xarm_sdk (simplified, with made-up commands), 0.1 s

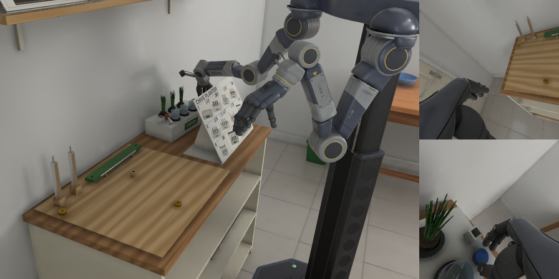R 260 -759 107, 0 0 -100, -47 -88 0, 28, tips 15 26 124, 24 68 125, 6 69 125, -10 40 66, -22 39 60. L 428 145 385, 0 0 -100, -100 0 0, 96, tips 15 12 123, 21 -106 124, 4 -106 125, -13 -107 122, -28 -104 102. Base. Camera 924 1025 835, -34 -83 -45, -93 35 5
right.set_servo_cartesian([260.3, -759.2, 106.6, 180.0, 0.1, -27.9])
right.set_gripper_position(245)
right.move_thumb(15.1, 25.8, 124.5)
right.move_index(24.0, 68.1, 125.2)
right.move_middle(6.0, 68.9, 125.2)
right.move_ring(-9.7, 40.0, 66.2)
right.move_little(-21.7, 38.9, 59.9)
left.set_servo_cartesian([428.2, 144.6, 384.8, 179.9, 0.1, -90.0])
left.set_gripper_position(850)
left.move_thumb(15.0, 12.0, 123.1)
left.move_index(21.1, -105.7, 124.2)
left.move_middle(4.0, -106.2, 125.3)
left.move_ring(-12.6, -106.9, 121.5)
left.move_little(-28.2, -104.4, 102.2)
base.move(0.0, 0.0, 0.0)

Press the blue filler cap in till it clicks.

right.set_servo_cartesian([260.2, -758.9, 106.4, 180.0, 0.1, -27.9])
right.set_gripper_position(351)
right.move_thumb(15.1, 19.6, 124.3)
right.move_index(24.0, 73.7, 125.2)
right.move_middle(5.9, 74.1, 125.1)
right.move_ring(-9.7, 40.0, 66.7)
right.move_little(-21.5, 38.9, 60.0)
left.set_servo_cartesian([428.2, 144.8, 384.7, 179.9, 0.1, -90.0])
base.move(-0.1, 0.0, 0.0)
